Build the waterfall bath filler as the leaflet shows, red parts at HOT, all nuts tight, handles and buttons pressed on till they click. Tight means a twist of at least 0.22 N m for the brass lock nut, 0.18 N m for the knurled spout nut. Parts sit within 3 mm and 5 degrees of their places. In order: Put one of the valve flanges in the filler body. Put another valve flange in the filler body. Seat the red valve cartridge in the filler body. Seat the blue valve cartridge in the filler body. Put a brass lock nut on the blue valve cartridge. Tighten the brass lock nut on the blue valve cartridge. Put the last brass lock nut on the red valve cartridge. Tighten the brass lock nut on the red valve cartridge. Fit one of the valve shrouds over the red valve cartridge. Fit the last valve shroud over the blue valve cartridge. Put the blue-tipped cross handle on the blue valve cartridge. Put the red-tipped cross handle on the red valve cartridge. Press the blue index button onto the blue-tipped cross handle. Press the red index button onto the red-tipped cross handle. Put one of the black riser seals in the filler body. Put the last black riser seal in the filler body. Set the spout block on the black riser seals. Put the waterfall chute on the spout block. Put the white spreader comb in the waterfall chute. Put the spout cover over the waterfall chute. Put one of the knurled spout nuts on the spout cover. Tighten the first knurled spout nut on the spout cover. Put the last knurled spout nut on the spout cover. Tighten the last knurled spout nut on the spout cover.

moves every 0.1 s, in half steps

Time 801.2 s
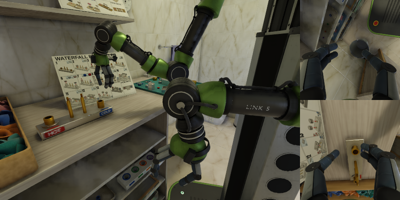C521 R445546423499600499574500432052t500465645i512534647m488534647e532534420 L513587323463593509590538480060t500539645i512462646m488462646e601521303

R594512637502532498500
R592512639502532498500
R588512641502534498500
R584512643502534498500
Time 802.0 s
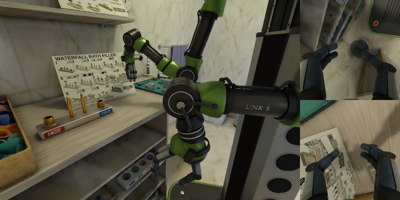C521 R471550470499600499545499411052t500465645i512534647m488534647e548539431 L513587323463593509590538480060t500539645i512462646m488462646e601521303

R567512649502534498500
R563512651502534498500
R559512653502534498500
R557512655502532500500
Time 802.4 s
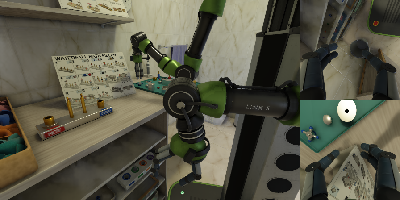C521 R480552494500600499528499404052t500465645i512534647m488534647e548538437 L513587323463593509590538480060t500539645i512462646m488462646e601521303

R554512657502532500500
R552510656502534500500
R548510658502534500500
R546512656502534500500
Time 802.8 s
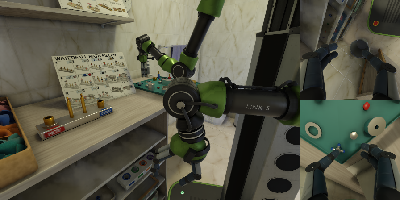C521 R488554519500600499509499400052t500465645i512534647m488534647e545535447 L513587323463593509590538480060t500539645i512462646m488462646e601521303

R543516652502532500500
R540520639502530498500
R533526617502524498500
R525532588504518500500
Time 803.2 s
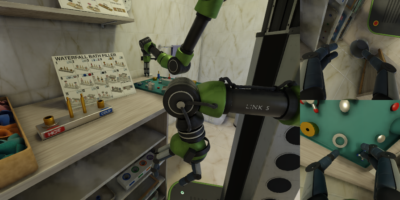C521 R494557542500600498493499400052t500465645i512534647m488534647e541530460 L513587323463593509590538480060t500539645i512462646m488462646e601521303

R514532553
R506530525
R501520508502502500500
R502512500
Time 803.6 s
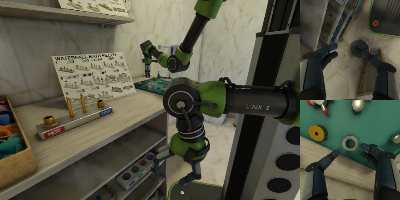C521 R496562549500600500488500401052t500465645i512534647m488534647e541528463 L513587323463593508590538480060t500539645i512462646m488462646e601521303

hold
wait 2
R500498498
hold
hold
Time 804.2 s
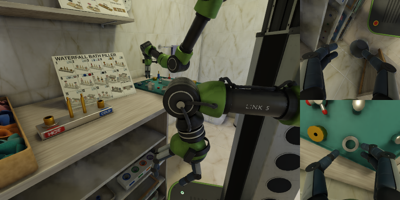C521 R496563549500600500488500401052t500465645i512534647m488534647e541529463 L513587323463593508590538480060t500539645i512462646m488462646e601521303

hold
hold
R500496496
hold
hold
R500498496
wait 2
R502508498
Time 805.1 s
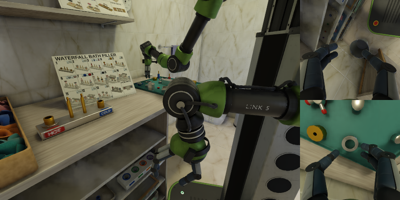C521 R495563549500600500488500401052t500465645i512534647m488534647e541529463 L513587323463593508590538480060t500539645i512462646m488462646e601521303

R502520496
R502534496
R502544496
R502546496
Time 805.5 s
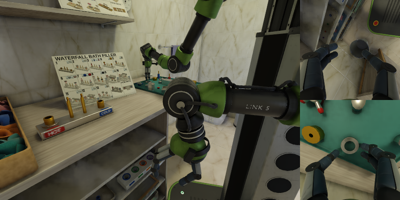C521 R496568549500600500488500401052t500465645i512534647m488534647e542529462 L513587323463593508590538480060t500539645i512462646m488462646e601521303

R500540496
R500528496
R500516498
R502508498
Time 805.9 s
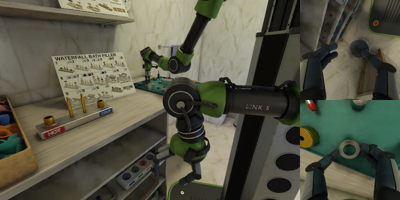C521 R495573548500600500488500401052t500465645i512534647m488534647e542530461 L513587323463593508590538480060t500539645i512462646m488462646e601521303

hold
hold
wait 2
Ri500495500m500495500
hold
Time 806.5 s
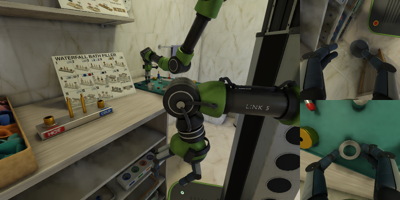C521 R496574548500600500488500401051t500465645i512533647m488533647e542530461 L513587323463593508590538480060t500539645i512462646m488462646e601521303

Ri500495500m500495500
Ri500500499m500499500
Rt500507499i500495499m500496499
Rt500514497i500490498m500491498
Rt500519495i500487497m500487496
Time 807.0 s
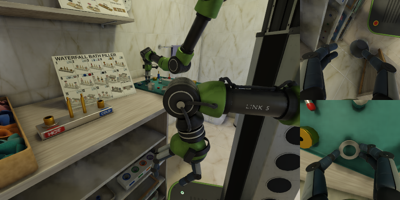C521 R495574549500600500488500401043t500469645i512529646m488528646e542530461 L513587323463593508590538480060t500539645i512462646m488462646e601521303

Rt500512497i500491498m500491498
Rt500505499i500493499
Rt500506499m500494499
Rt500508499i500493499m500493499
hold
Rt500510498i500492498m500492498
hold
Rt500511497i500491498m500490498
hold
Rt500513497i500489498m500489498
hold
Rt500514496i500488497m500488497
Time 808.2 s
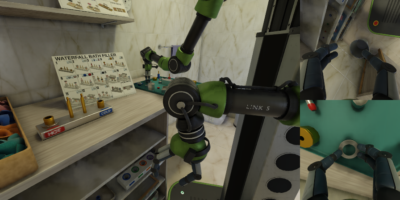C521 R495573548500600500488500401036t500472644i512525646m488525646e542530461 L513587323463593509590538480060t500539645i512462646m488462646e601521303

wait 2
R502498498
R502492498
R502484498
R500476496t500509498i500493498m500493498
R501464490
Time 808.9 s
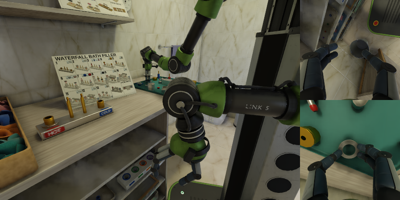C521 R496572548500600500488500401036t500472644i512525646m488525646e542530461 L513587323463593508590538480060t500539645i512462646m488462646e601521303

R498454476500496500500
R496446448500490500500t500510498i500492498m500492498
R490444417500484500500t500512497i500491498m500490497
R487450385500478500500t500513496i500489497m500489497
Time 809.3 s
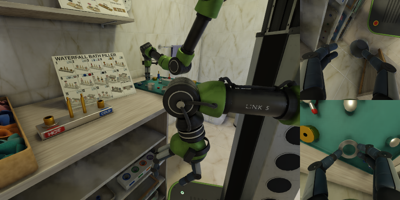C521 R495564542500600500492500400036t500472645i512525646m488525646e543532457 L513587323463593508590538480060t500539645i512462646m488462646e601521303

R484460362500472500500t500514496
R481470348500470500500
R478476344500468500500
R474478342498468500500
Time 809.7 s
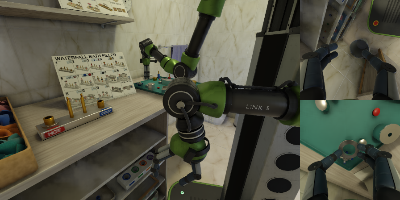C521 R492559520500600501508501400036t500472645i512525646m488525646e548537444 L513587323463593508590538480060t500539645i512462646m488462646e601521303

R472482341498466500500
R468482343498466500500
R463482345498466500500
R457482346498466500500
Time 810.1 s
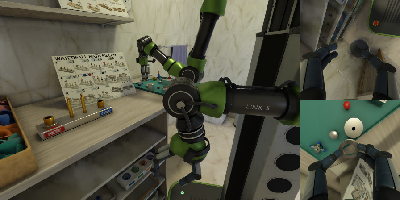C521 R487556495500600501526501403036t500472645i512525646m488525646e555540433 L513587323463593508590538480060t500539645i512462646m488462646e601521303

R453482348498466500500
R447482350498466500500
R441482353498466500500
R435482355498466500500
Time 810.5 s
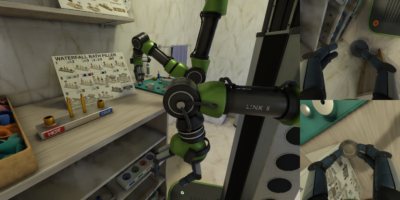C521 R480553471500600501544501410036t500472645i512525646m488525646e557541428 L513587323463593508590538480060t500539645i512462646m488462646e601521303

R428484358498464500500
R422482360498464500500
R416482363498464500500
R412482365498466500500
